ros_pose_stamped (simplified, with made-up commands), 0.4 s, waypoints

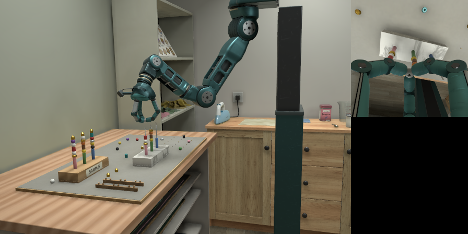R 435 306 170, 0 -1 -100, -29 -96 1, 10, tips 0 -13 135, 11 6 135, -12 7 136. Base. Camera -104 1545 405, 31 -94 -16, -95 -31 -3
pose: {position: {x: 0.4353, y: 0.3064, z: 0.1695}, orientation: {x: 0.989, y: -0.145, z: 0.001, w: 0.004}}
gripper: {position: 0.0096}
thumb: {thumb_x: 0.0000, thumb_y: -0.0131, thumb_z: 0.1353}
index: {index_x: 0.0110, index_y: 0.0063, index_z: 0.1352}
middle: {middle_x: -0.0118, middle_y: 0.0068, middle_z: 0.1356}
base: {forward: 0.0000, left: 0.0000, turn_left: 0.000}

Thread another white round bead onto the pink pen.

pose: {position: {x: 0.4163, y: 0.3485, z: 0.1761}, orientation: {x: 0.990, y: -0.144, z: 0.000, w: 0.001}}
gripper: {position: 0.0000}
thumb: {thumb_x: 0.0000, thumb_y: -0.0100, thumb_z: 0.1335}
index: {index_x: 0.0064, index_y: 0.0033, index_z: 0.1317}
middle: {middle_x: -0.0061, middle_y: 0.0038, middle_z: 0.1318}
